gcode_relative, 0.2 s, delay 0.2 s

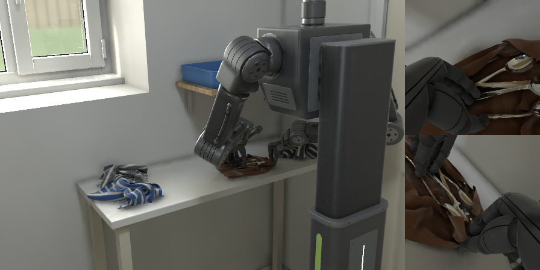R 399 -170 820, 21 -3 -98, 98 0 21, 0, tips 12 33 106, 20 39 105, 6 42 107, -9 36 47, -18 35 43. L 464 -65 817, -12 -25 -96, -99 0 12, 21, tips 13 -22 104, 18 -57 105, 4 -56 105, -11 -57 102, -24 -59 92. Base. Camera -828 902 1420, 82 -50 -29, -53 -85 -3

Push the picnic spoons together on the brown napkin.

T1 G91 G1 X0.0 Y0.0 Z0.0 A0.0 B0.0 C0.0 S0.4
T2 G91 G1 X0.0 Y0.3 Z-0.6 A0.1 B-0.7 C0.0 S22.7
